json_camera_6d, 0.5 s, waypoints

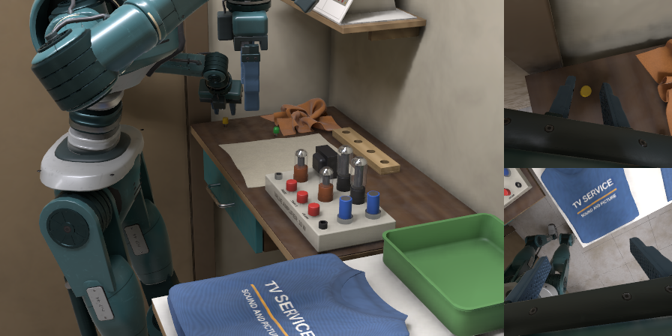R -3 -118 1138, 1 91 42, 5 42 -91, 110. L -74 -160 2107, 8 44 89, 99 5 -12, 35. Base. Camera 1567, -1 -91 -41
{"right": {"position": [-0.003, -0.118, 1.138], "rotation": [0.999, -0.031, 0.043, 0.052, 0.417, -0.908], "gripper": 0.110}, "left": {"position": [-0.074, -0.160, 2.107], "rotation": [0.098, -0.896, 0.433, 0.992, 0.052, -0.116], "gripper": 0.035}, "base": [0.000, 0.000, 0.000]}

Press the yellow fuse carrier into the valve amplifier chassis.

{"right": {"position": [-0.003, -0.118, 1.137], "rotation": [0.999, -0.031, 0.043, 0.052, 0.417, -0.908], "gripper": 0.110}, "left": {"position": [-0.074, -0.140, 2.120], "rotation": [0.098, -0.896, 0.432, 0.992, 0.052, -0.117], "gripper": 0.032}, "base": [0.000, 0.000, 0.000]}
